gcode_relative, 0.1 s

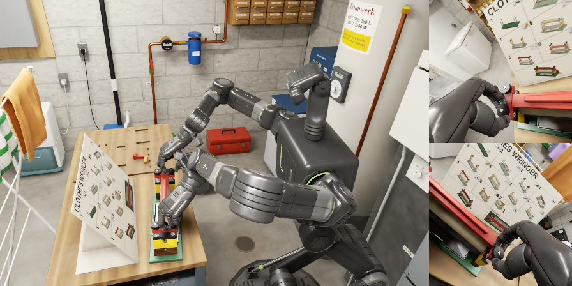R 489 -149 151, 0 0 -100, 99 16 0, 18, tips 14 31 124, 25 63 125, 6 64 125, -10 43 56, -22 42 51. L 482 121 151, 0 0 -100, -84 -54 0, 18, tips 16 -29 124, 24 -62 126, 7 -63 125, -10 -43 56, -22 -41 51. Base. Camera 443 807 881, -10 -84 -54, -99 10 3

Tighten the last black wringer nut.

T1 G91 G1 X0.0 Y0.0 Z0.0 A0.1 B0.0 C-3.5 S2.8
T2 G91 G1 X-0.1 Y0.2 Z-0.5 A0.1 B0.1 C-3.5 S3.2
